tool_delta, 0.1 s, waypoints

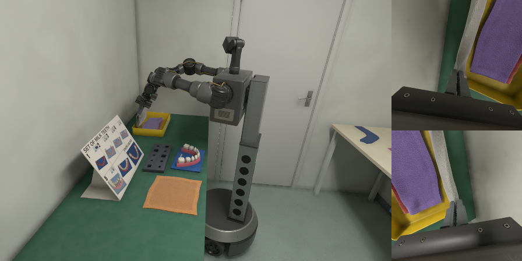R -373 637 1799, -40 91 3, -91 -40 6, 4. L -386 637 1614, -41 91 3, 91 41 -7, 4. Base. Camera 1588, 2 43 90, 100 -6 0

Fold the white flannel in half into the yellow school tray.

R500500500500500500498 L500500500499499500498 B500500501
